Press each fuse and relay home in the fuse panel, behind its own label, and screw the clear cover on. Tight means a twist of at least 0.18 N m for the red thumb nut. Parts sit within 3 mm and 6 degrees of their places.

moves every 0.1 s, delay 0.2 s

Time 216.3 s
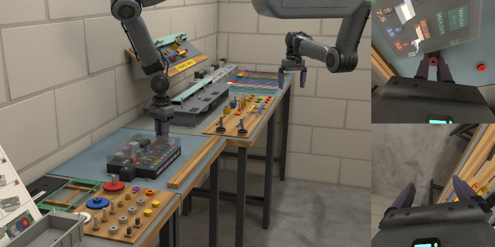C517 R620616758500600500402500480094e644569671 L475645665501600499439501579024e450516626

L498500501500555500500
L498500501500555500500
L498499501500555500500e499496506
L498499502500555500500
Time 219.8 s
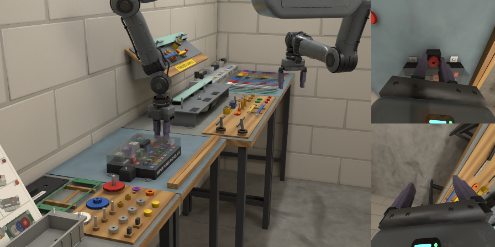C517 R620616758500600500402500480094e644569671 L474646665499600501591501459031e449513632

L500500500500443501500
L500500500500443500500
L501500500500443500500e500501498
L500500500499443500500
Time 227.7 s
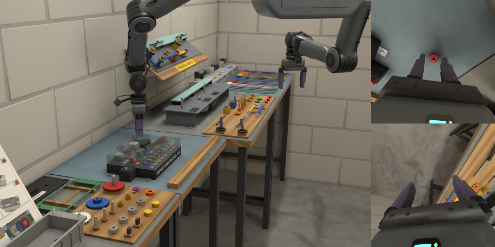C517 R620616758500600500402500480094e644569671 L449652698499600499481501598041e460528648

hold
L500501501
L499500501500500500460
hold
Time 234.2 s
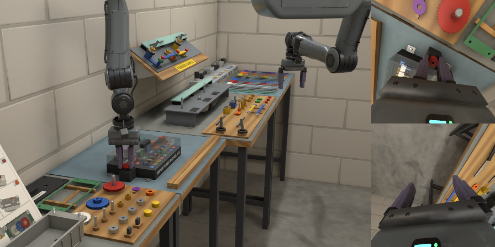C517 R620616758500600500402500480094e644569671 L449645591501600499401501515025e447500603

L499501501500557500500
L499501501501557500500
L499501501500558500500
L499501501500558500500
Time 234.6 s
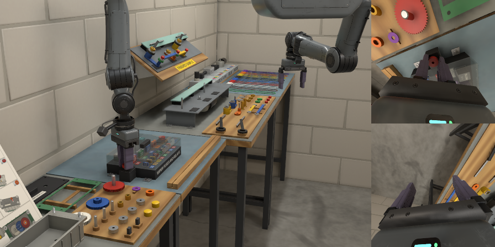C517 R620616758500600500402500480094e644569671 L449645591500600499448501585025e447500603

L499501501500558500500
L499501501500557500500
L499501501500557500500e499502505
L499501501500558500500
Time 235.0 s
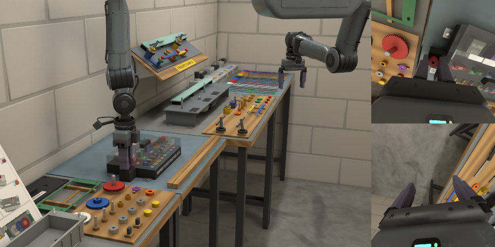C517 R620616758500600500402500480094e644569671 L449645591499600499532501595025e447500603

L499501501500565500500
L499501501500560499500
L499501501500557499500
L499501501500558500500
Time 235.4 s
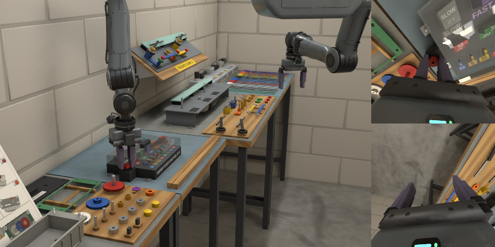C517 R620616757500600500402500480094e644569671 L449645591499600500593501536025e447500604

L499501501501558500500
L499501501501557499500
L499501501500557500500
L499501501500554500500
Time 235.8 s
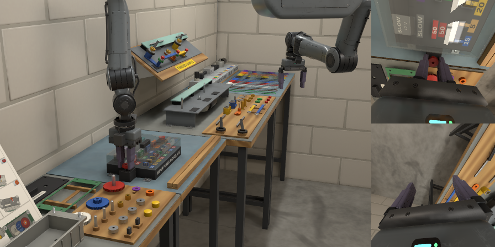C517 R620616758500600500402500480094e644569671 L449645591499600501588501452025e447501604

L499501501500534500500
hold
L499501501500502500500
hold
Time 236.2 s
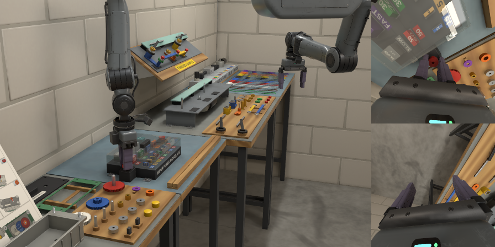C517 R620616758500600500402500480094e644569671 L449645591500600501544501410025e447501604

L499501501500500500510
L499501501500500500505
hold
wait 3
L500500500500496500500
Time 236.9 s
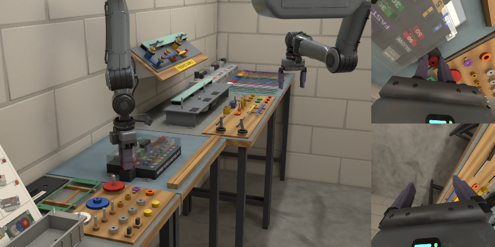C517 R620616758500600500402500480094e644569671 L449645592500600501543501410030e447501604

L500499500500476500500
L500498500500455500500
L500499500500447500500
L500500499499445500500
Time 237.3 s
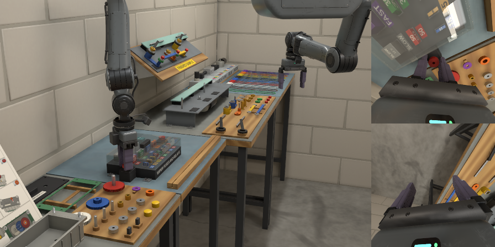C517 R620616758500600500402500480094e644569671 L449645592500600501557501418030e447501604

L500500500500445500500
L500500500500444500500
L500500500500444500500
L500500500500445500500
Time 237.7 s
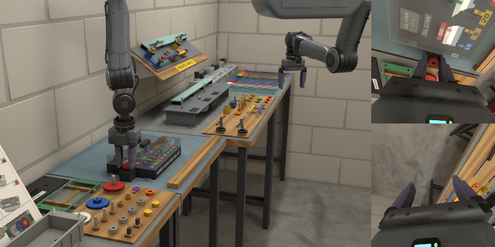C517 R620616758500600500402500480094e644569671 L449645592499600501599501486030e447500603

L500500499500445500500
L500500499500444500500
L500500500500444500500
L500500500500445500500
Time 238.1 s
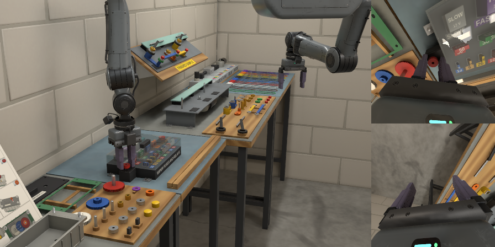C517 R620616758500600500402500480094e644569671 L449645592499600500575501566030e447500603

L500500500499445500500
L500500500499444500500
L500500500500444500500
L500500500500445500500
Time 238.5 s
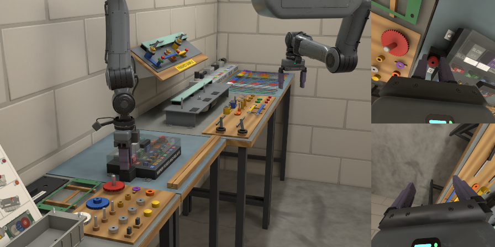C517 R620616758500600500402500480094e644569671 L449645591500600499501501600030e447500603

L500500500500445500500
L500500501500445500500
L500500500500445500500
L500500499499444500500
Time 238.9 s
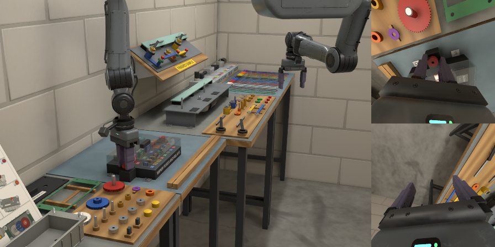C517 R620616758500600500402500480094e644569671 L449645592501600499425501566030e447500603

L500500500500444500500
L500500500500445500500
L500500500500445500500
L500500501500448500470
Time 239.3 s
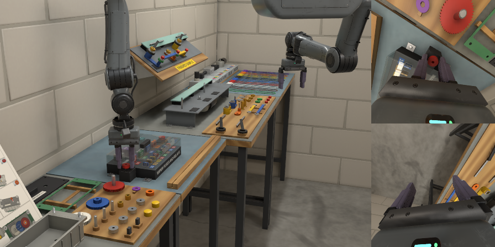C517 R620616758500600500402500480094e644569671 L449645592501600500401501487030e447500603

L500500500500468500500
L500500500500489500500
hold
hold
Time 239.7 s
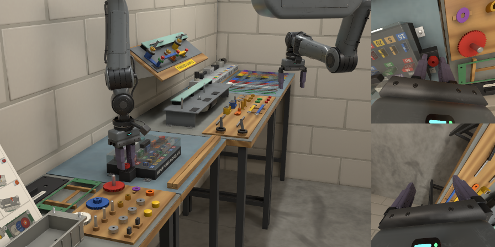C517 R620616758500600500402500480094e644569671 L449645592501600501432501427030e448500602

hold
L500500500500504500500
L500500500500524500500
L500500500500545500500
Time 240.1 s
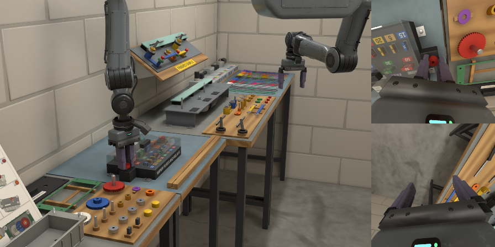C517 R620616758500600500402500480094e644569671 L449645592501600501433501426024e447500602

L500500500500553500500
L500500500500555500500
L500500500500555500500
L500500500500556500500
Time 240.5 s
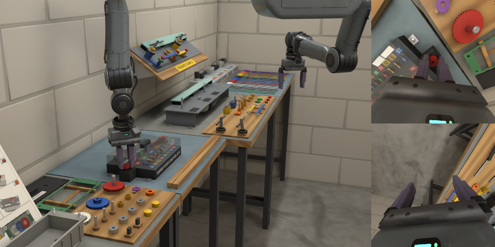C517 R620616758500600500402500480094e644569671 L449645592502600500404502473024e447500603

L499500500501556501500
L499500500501555500500
L499500500500555500500
L499500500501556501500
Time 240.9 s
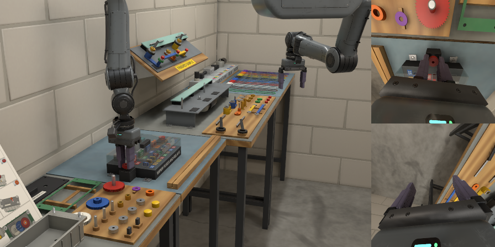C517 R620616758500600500402500480094e644569671 L449645592501600499416502555024e447500603

L499500500501556500500e499501504
L498500500500555500500
L498500501500562500500
L498500501500559500500
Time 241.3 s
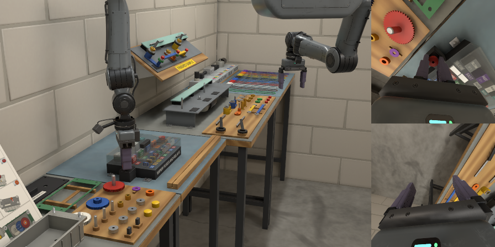C517 R620616758500600500402500480094e644569671 L449645591500600499480501598024e447500603

L498500501501556500500
L498500501501555500500
L498500501501555500500
L499499502501556500500
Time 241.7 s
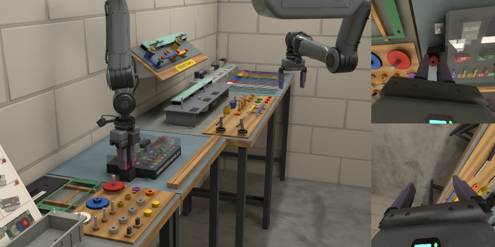C517 R620616758500600500402500480094e644569671 L449645591499600499565501576024e447500604

L499499502500556500500
L499499502500555500500
L499499502501555499500
L499499502500556499500
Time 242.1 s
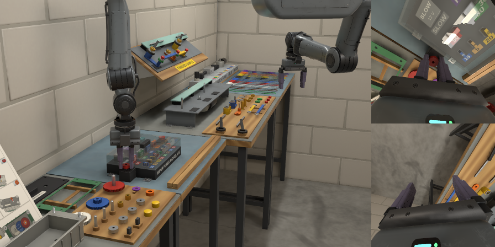C517 R620616757500600500402500480094e644570671 L449645591498600500600502501024e447500603

L500499502500556500500
L500499502500552500500
L500499502500532499500
hold
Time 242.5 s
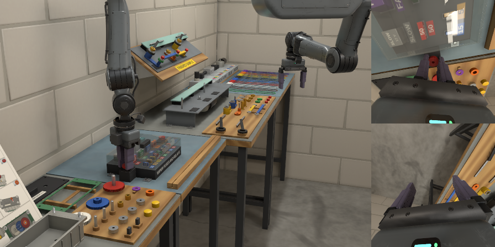C517 R620616757500600500402500480094e644569671 L449645591499600501567501425024e447501603

L500499502500501500500
hold
hold
L500499501500500500510
L500499501500500500506
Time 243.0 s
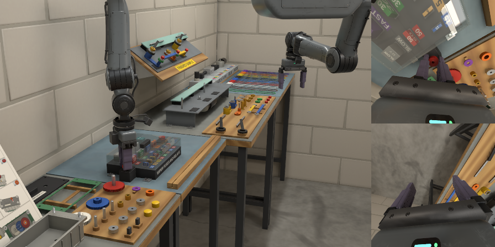C517 R620616757500600500402500480094e644569671 L449645591500600501543501410024e447501603

hold
hold
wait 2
L500500500500496500500
L500501500500476500500
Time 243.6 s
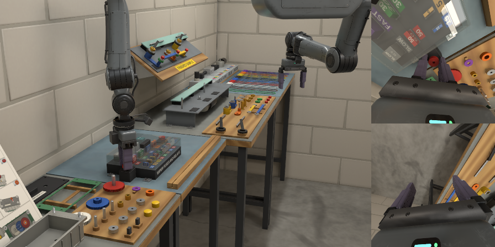C517 R620616758500600500402500480094e644569671 L449645592500600501543501410030e447500603

L500501500500456500500
L500500499500447500500
L500500500500445500500
L500500500500445500500
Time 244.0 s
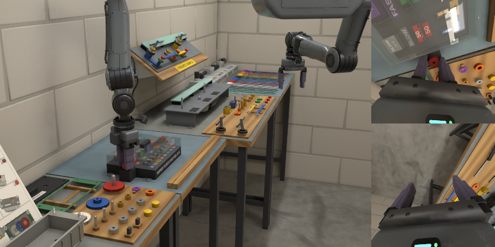C517 R620616758500600500402500480094e644569671 L448645592499600501571501430030e447501603

L500500499500445500500
L500500499500444500500
L500500500500445500500
L500500500500445500500
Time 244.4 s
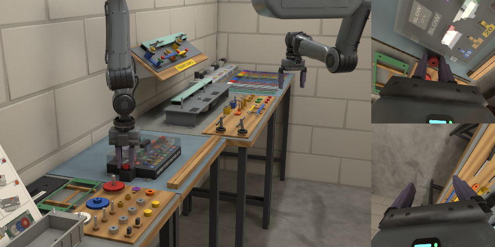C517 R620616758500600500402500480094e644569671 L448645592499600501600501507030e447501603

L500500500499445500500
L500500500499445500500
L501500500500445500500
L500500499500445500500
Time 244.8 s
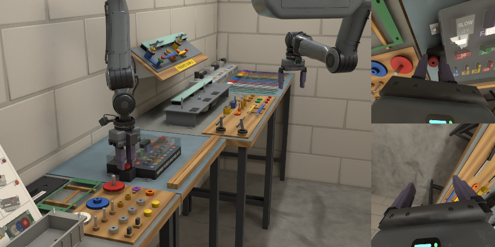C517 R620616758500600500402500480094e644569671 L448645592499600499561501579030e447500603

L500500500500445500500
L500500500500445500500
L500500501500444500500
L500500500499445500500
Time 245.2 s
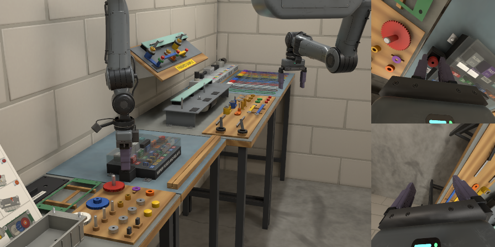C517 R620616758500600500402500480094e644569671 L449645591500600499481501598030e447500603

L500500499499445500500
L500500500500445500500
L500500500500445500500
L500500501500445500500
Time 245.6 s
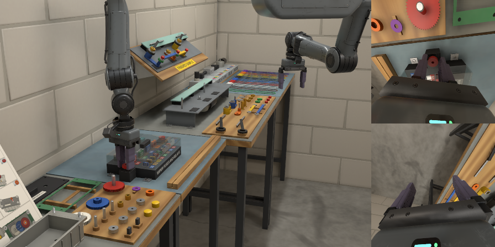C517 R620616758500600500402500480094e644569671 L449645592501600499414501551030e447500603

L500500501500444500500
L500500499499445500500
L500500500500445500500
L500500501500445500500
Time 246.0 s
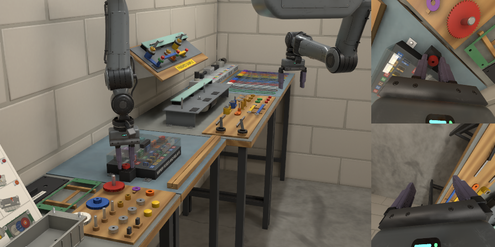C517 R620616758500600500402500480094e644569671 L449645592502600500405502469030e448500602

L500500500500449500470
L500500500500468500500
L500500500500489500500
hold
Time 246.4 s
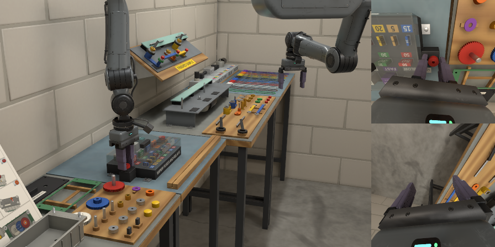C517 R620616758500600500402500480094e644569671 L449645592501600501457501410030e448500602

hold
hold
L500500501500504500500
L500500501500523500500
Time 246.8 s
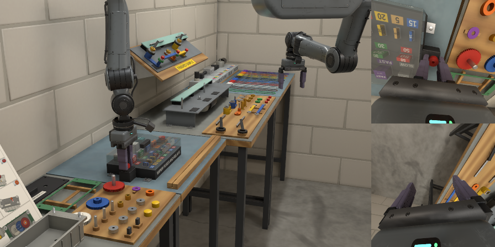C517 R620616758500600500402500480094e644569671 L449645591501600501467501406024e448500602

L501500501500544500500e499500505
L500500500500554500500
L500500500500562500500
L500500500500558500500
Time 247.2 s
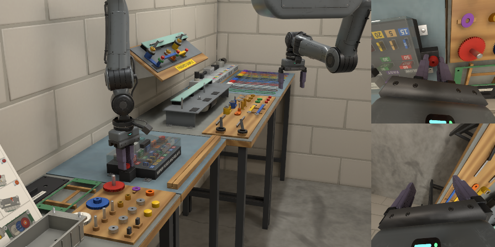C517 R620616758500600500402500480094e644569671 L449645592501600501433501426024e448501603

L500500500500555500500
L500500500500555500500
L500500500500555500500
L499500500500555500500
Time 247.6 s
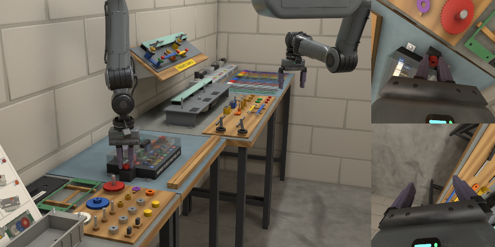C517 R620616758500600500402500480094e644569671 L449645592501600499400501507024e447501603

L499499500500555500500
L499499500500555500500
L499499500500555500500
L498499500500555500500
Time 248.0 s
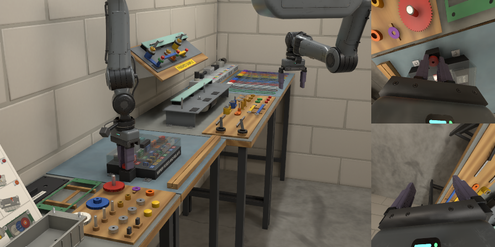C517 R620616758500600500402500480094e644569671 L449645592500600499439501579024e447500603

L498499500500556499500
L498499501500556500500
L498499501501555500500
L498499501501555500500
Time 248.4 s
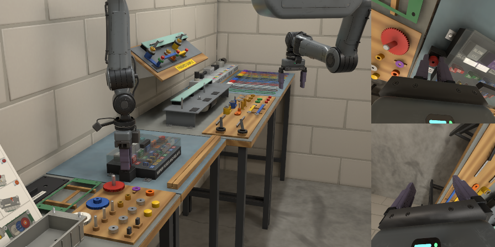C517 R620616758500600500402500480094e644569671 L449645591500600498519502598024e447500603

L498499501501555500500
L498499501500555500500
L498499502500555500500
L499499502501556500500
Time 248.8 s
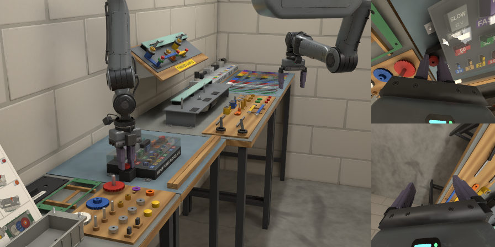C517 R620616758500600500402500480094e644569671 L449645591499600499586501551024e447501603

L499499502501556500500
L499499502501555500500
L499499502501555500500
L500499502500555500500
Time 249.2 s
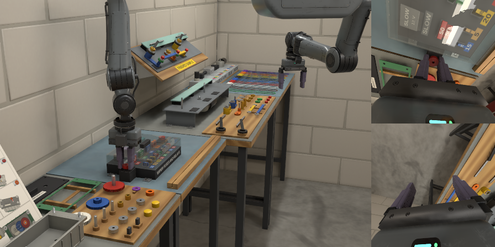C517 R620616757500600500402500480094e644569671 L449645591499600500595501469024e447501603

L500499502500551500500
L500499502501532499500
hold
L500499502500502500500
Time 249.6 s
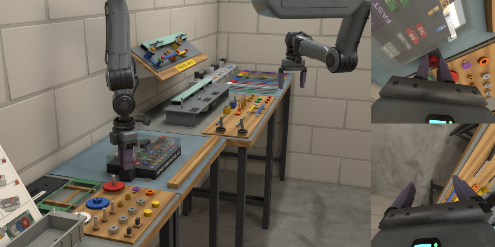C517 R620616757500600500402500480094e644569671 L449645591499600501547501412024e447501603

hold
hold
L500499501500499500510
L500499501500499500506
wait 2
